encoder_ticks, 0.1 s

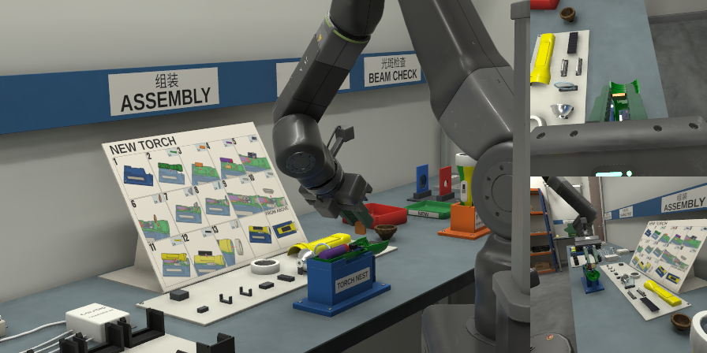R joints -44 41 96 115 -54 125, 475 210 927, 61 -43 -66, -57 -82 0, 21. Torso joints 478. Base. Camera -919 222 1240, 98 11 -16, 10 -99 -4
1550,2519,3138,3358,1433,3467,21,478,0,0,2048

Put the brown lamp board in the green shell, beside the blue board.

1556,2519,3151,3347,1440,3480,15,478,0,0,2048
